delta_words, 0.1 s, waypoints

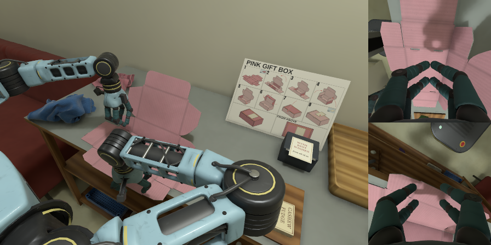R -130 568 381, 3 98 21, -100 3 -1, 43, tips 19 -32 130, 19 28 130, -19 28 130, -19 -31 131. L -214 502 611, 9 99 -7, 44 2 90, 0, tips 19 9 130, 19 -7 130, -19 -7 130, -19 8 130. Base. Camera 614, 3 63 78, 100 -5 0

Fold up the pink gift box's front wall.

R left 33 down 13 away 6 tipaway 5 cw 11 tipright 1 open 1t500496500i500509501m500508501r500496501 L right 30 down 18 near 11 tipaway 3 cw 2 tipleft 3 open 4t500500501i500497501m500497500r500502500 B500500500
